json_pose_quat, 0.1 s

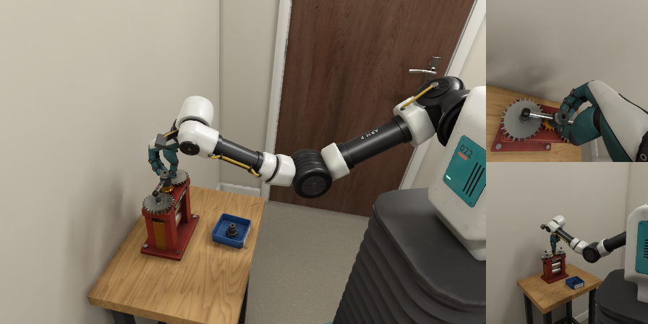R 652 -331 245, 0 0 -100, 76 -65 0, 18, tips 13 28 124, 24 64 125, 6 60 124, -10 43 56, -22 42 51. Base. Camera 580 413 789, -15 -81 -57, -99 16 4
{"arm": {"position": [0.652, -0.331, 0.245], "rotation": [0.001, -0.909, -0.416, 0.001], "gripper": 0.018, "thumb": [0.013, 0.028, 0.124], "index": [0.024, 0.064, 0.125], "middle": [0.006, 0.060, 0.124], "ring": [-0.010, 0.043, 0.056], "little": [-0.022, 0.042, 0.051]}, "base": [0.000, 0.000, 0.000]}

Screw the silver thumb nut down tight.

{"arm": {"position": [0.653, -0.329, 0.245], "rotation": [0.002, -0.908, -0.418, 0.001], "gripper": 0.020, "thumb": [0.013, 0.026, 0.124], "index": [0.023, 0.066, 0.125], "middle": [0.006, 0.062, 0.124], "ring": [-0.011, 0.043, 0.056], "little": [-0.021, 0.042, 0.051]}}
